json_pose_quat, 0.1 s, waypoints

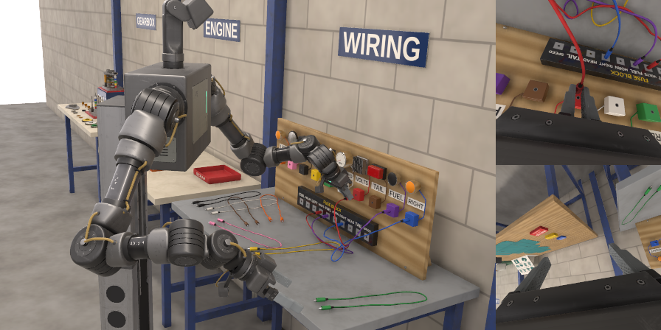R 448 -474 232, 80 22 -57, -27 96 0, 110. L 616 350 206, 52 37 -77, -58 81 0, 12. Base. Camera 479 -1631 865, -12 96 -27, 99 13 3
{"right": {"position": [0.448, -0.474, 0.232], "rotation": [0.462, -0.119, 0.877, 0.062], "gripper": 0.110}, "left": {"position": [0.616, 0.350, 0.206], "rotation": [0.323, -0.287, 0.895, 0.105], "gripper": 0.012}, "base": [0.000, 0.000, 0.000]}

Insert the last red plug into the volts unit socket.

{"right": {"position": [0.447, -0.474, 0.233], "rotation": [0.464, -0.116, 0.876, 0.066]}, "left": {"position": [0.624, 0.364, 0.210], "rotation": [0.326, -0.281, 0.897, 0.103], "gripper": 0.000}}
